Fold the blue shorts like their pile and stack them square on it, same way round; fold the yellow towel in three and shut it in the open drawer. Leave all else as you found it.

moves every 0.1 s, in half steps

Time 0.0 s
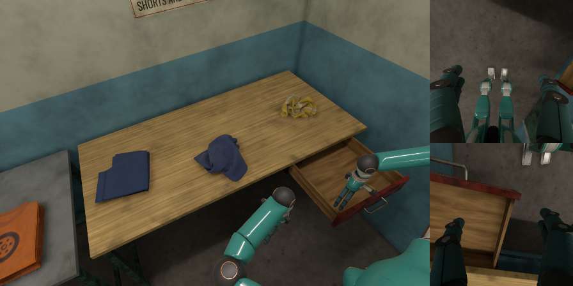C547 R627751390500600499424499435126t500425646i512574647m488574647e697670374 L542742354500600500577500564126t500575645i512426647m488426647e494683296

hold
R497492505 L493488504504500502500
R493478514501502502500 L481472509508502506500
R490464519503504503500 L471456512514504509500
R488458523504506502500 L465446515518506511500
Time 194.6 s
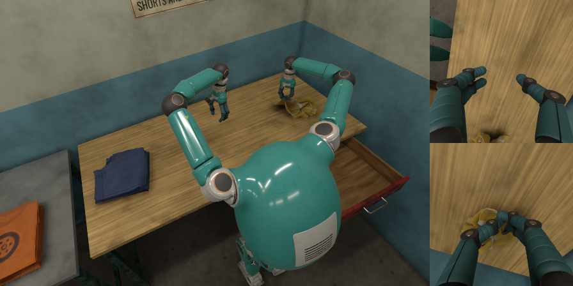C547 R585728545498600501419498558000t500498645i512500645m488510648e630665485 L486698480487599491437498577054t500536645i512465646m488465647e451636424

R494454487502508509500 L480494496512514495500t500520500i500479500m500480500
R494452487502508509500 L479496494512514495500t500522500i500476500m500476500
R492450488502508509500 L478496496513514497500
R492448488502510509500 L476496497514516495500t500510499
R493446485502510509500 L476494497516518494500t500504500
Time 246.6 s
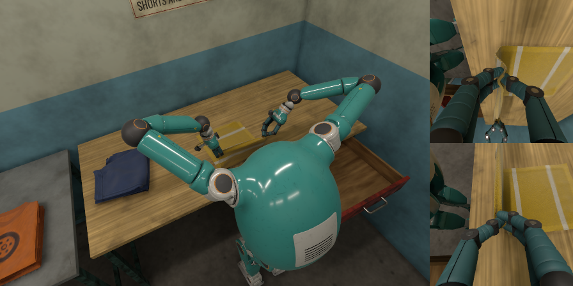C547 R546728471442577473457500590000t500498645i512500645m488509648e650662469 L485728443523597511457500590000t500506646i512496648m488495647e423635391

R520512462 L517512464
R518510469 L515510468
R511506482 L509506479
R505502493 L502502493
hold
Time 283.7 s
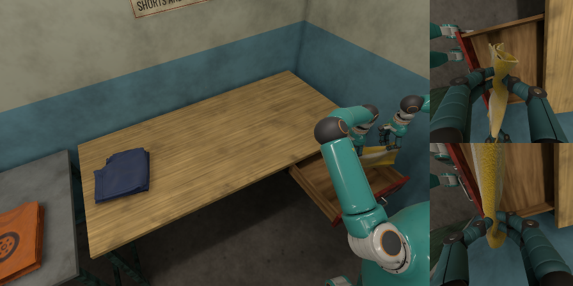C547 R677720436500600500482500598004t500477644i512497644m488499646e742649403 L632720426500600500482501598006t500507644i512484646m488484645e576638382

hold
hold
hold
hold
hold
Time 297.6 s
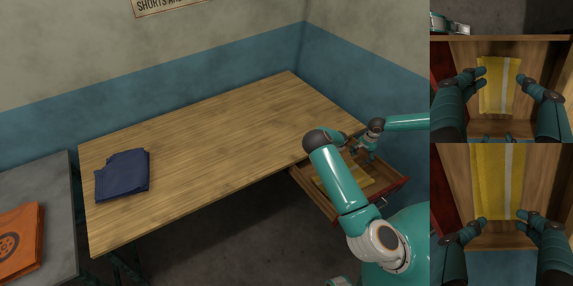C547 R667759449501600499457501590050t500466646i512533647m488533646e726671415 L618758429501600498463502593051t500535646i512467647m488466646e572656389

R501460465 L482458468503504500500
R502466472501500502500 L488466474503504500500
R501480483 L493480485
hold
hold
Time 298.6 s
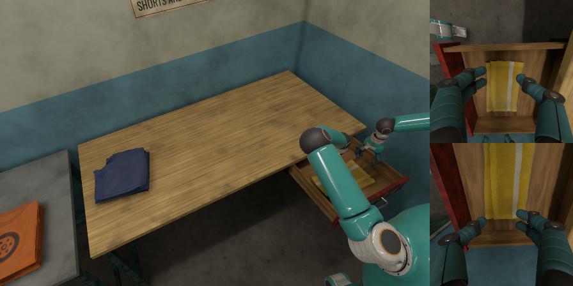C547 R668753439500600500457500590050t500466646i512533647m488533646e731666408 L615752420500600500465501594051t500535646i512467647m488467646e568649380

B455500500
B459500500
B473500500
hold
hold
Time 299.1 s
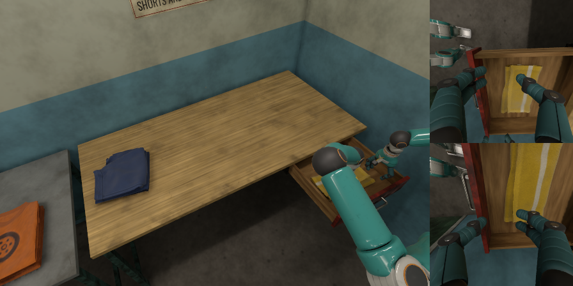C547 R672752420500600501457499590050t500466646i512533647m488533646e734666391 L619751401500600501465499594051t500535646i512467647m488466646e571649363

L498504507
hold
hold
hold
hold
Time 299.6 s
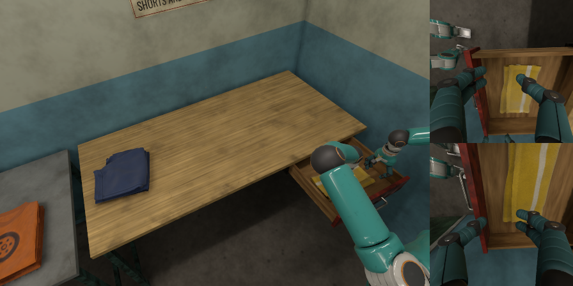C547 R671752422500600501457499590050t500466646i512533647m488533646e734666392 L619751402500600500465500594051t500535646i512467647m488467646e571649364

R500502494500492500500t500502500i500498500m500499500 L494500500
R502500487503484500500t500506500i500495500m500495500 L490496495500502500500
R502500485506480500500i500495500 L488494492
R501500483506478500500t500506499i500495500m500495500 L488496492500502500500
R501502480504478499500t500506499i500495500m500495500 L485496492500502500500
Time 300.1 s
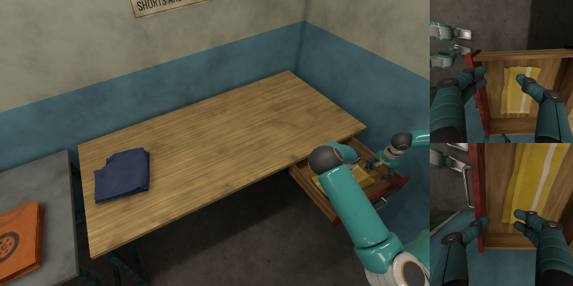C547 R672752419499600504445497583040t500471646i512529647m488529646e736665391 L616750401500600500466500594051t500535646i512467647m488467646e568648363

R501500480504476499500t500506500i500495500m500495500 L485496492500504500500
R503500479503474500500i500495500m500495500 L484496490
R503500479504472502500t500504500i500495500m500495500 L484494490500504500500
R503502476506470500500t500505500i500495500m500495500 L481494490
R503502476507470499500t500505500i500495500m500495500 L481494490500502500500
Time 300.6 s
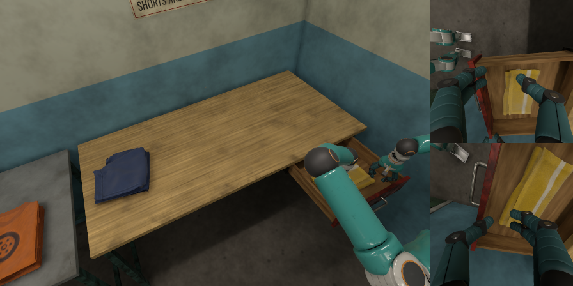C547 R673752413498600508426493566026t500478646i512522647m488522646e740665390 L611749398500600501469500595051t500535646i512467647m488467646e564647360

R505502475506470500500t500505500i500495500m500495500e510490494 L481494490500504500500
R505502475506468500500t500505500i500495500m500495500 L480494489
R505500475506466500500t500505500i500495500m500495500 L480494489498504501500
R503502473507466499500t500505500i500495500m500495500 L480494489498504501500
R503504473507468499500t500505500i500495500m500495500 L480494489500504500500
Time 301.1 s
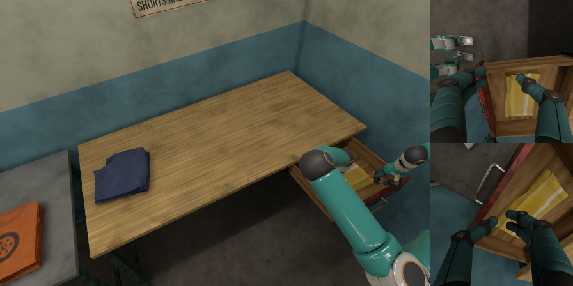C547 R674753406494599513409489540012t500486646i512515647m488515646e743663388 L606747395500600500472500596051t500535646i512467647m488467646e559645356

R503508476506468498500t500505500i500495500m500495500 L478494487500504500500
R503512476507468496500t500505500i500495500m500495500 L480494489
R503514476509468495500t500505500i500495500m500495500 L480494489500504500500
R504514478509468495500t500504500i500494500m500495500 L480494489
R503514476507468496500t500503500i500495500m500495500 L480494489500504500500
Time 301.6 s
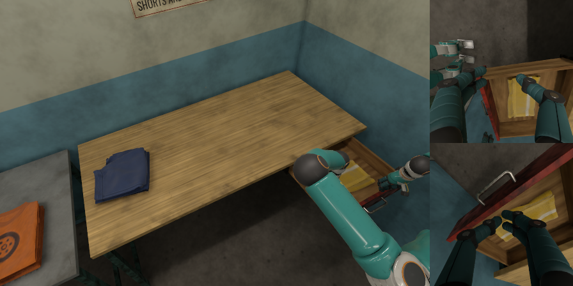C547 R675756400493598519401491510000t500493646i512508647m488508647e745664388 L600745392500600500476500597051t500535646i512467647m488467646e554644352

R502514477507468496500t500505497i500495498m500496498e498500501 L480496489498504501500
R503514479509470495500t500513493i500490495m500490495 L481496490498504501500
R504514480509472495500t500521488i500484491m500485492 L484494490
R504512480507472496500t500514493i500489495m500490496 L484492490500502500500
R504512480506474498500t500506497i500495498m500495498 L484494490500504500500e491492487
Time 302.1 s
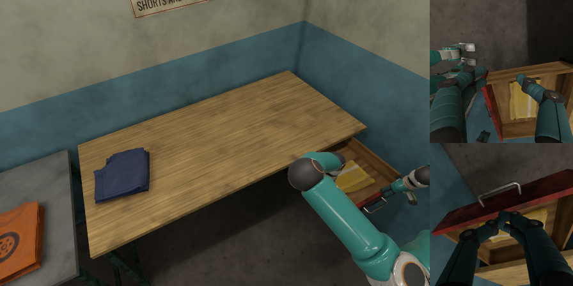C547 R676760394491597524402495482000t500499643i512503645m488503645e745665388 L595744390500600500479500598051t500535646i512467647m488467646e549643348

R503512482506476498500t500499501i500500501m500500501 L484496490
R502510485507478496500m500501500 L485496492500502500500
R502512485506478498500 L485498492
R502508487506480498500t500500499i500499499 L486496493500502500500
R502508487506484498500 L489496494
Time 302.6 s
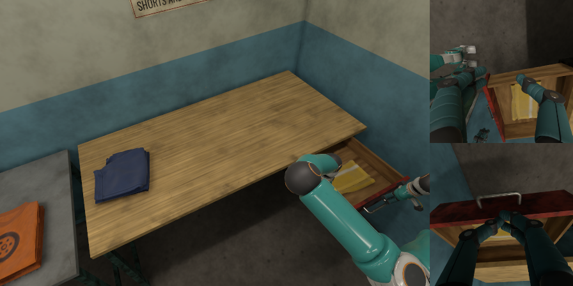C547 R676762390487595527408499461000t500496645i512504647m488505646e745667388 L591743387500600500481500598051t500535646i512467647m488467646e546642344

R501504492503490497500t500501499m500499500 L495498497500502500500
hold
R500500500m500499500
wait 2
Rm500499500
hold
R498500501
hold
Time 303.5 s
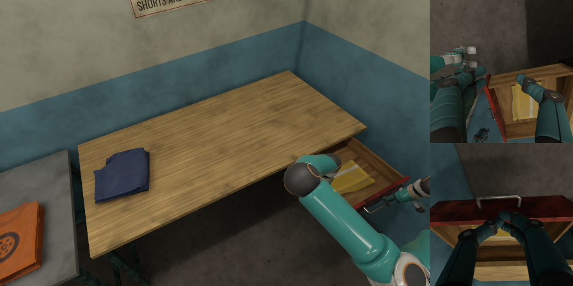C547 R676763389487595528410501457000t500496644i512504646m488505646e745667388 L590742387500600500482500598051t500535646i512467647m488467646e546642344

Rt500502500i500498500
hold
hold
R501514502i500499499
R503530503t500501500
R504540502
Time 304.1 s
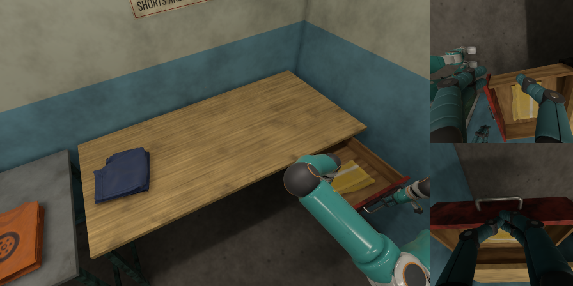C547 R677766390487595528410501457000t500496645i512505646m488505646e744670389 L590742387500600500482500598051t500535646i512467647m488467646e546642344

R505544503
R502546509501500502500
R499544514503500503500e494532505
R496538514504500505500e493528504
R496532514505500503500
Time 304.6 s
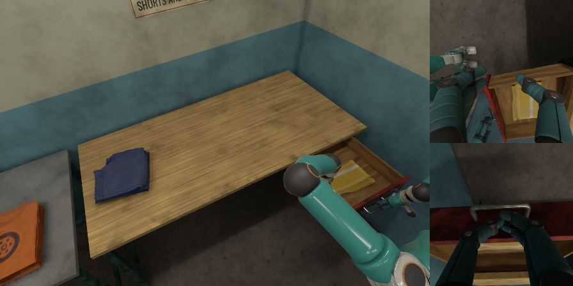C547 R677779393485594530410500457000t500496645i512505646m488505646e743679390 L590742387500600500482500598051t500535646i512467647m488467646e546642344

R498516510
hold
hold
hold
R494500511501500502500
R490500522504500502500
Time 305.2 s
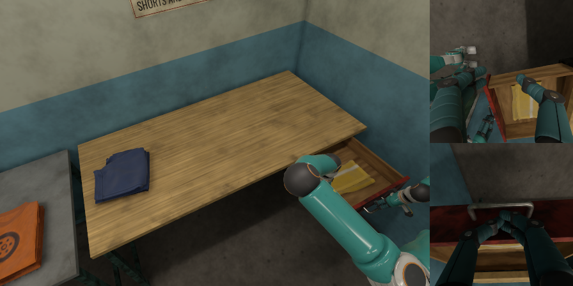C547 R676780395484593532410499457000t500496645i512505646m488505646e743681390 L591742387500600500482500598051t500535646i512467647m488467646e546642344

R487500527507500502500
R486500533508500503500
R483500541508500503500t500501499
R481498543508500503500
R481498545510500505500m500499500
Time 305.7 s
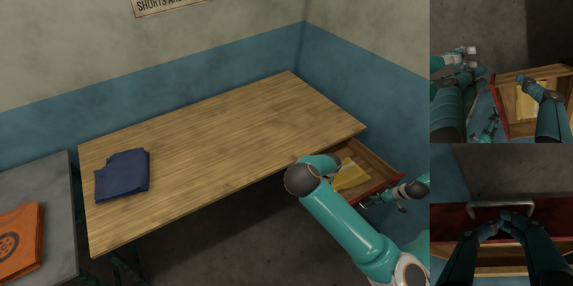C547 R672780402482591537410500457000t500496645i512505646m488505646e741682391 L591742387500600500482500598051t500535646i512467647m488467646e546642344

R480498547511500504500t500502499i500498499
R478498548511500504500
R477498549511500504500
R477498552512500505500e486502505
R477496552511500506500
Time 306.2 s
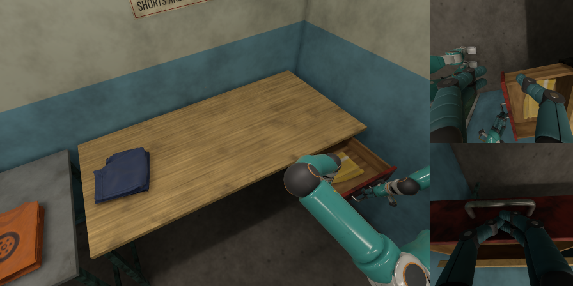C547 R667781413479587544410500457000t500496645i512504646m488505646e738684392 L591742387500600500482500598051t500535646i512467647m488467646e546642344

R476496555511500506500
R476496555512500505500
R475496556512500505500
R475496556512500505500
R475494556514500507500
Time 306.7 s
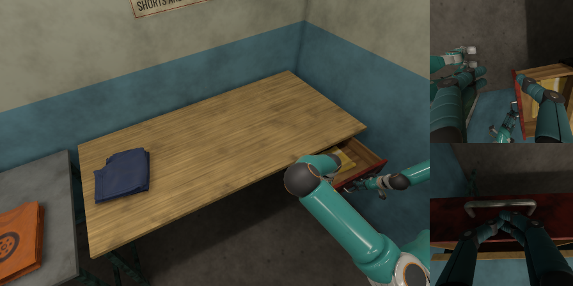C547 R662781424475583550410500457000t500496645i512504646m488505646e735687393 L591742387500600500482500598051t500535646i512467647m488467646e546642344

R475496556514500507500
R473494558512502505500
R473494558512502505500e476508505
R475494556512500505500
R475494556512500505500
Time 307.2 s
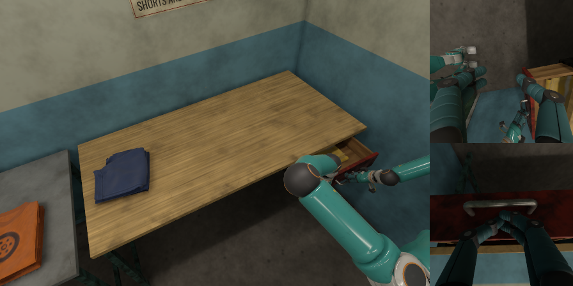C547 R655781438472576559410500457000t500496645i512504646m488504646e730691394 L591742387500600500482500598051t500535646i512467647m488467646e546642344

R475494556512500505500
R476494555512500505500
R478494554512500505500
R477494552510500505500
R478496551510500505500
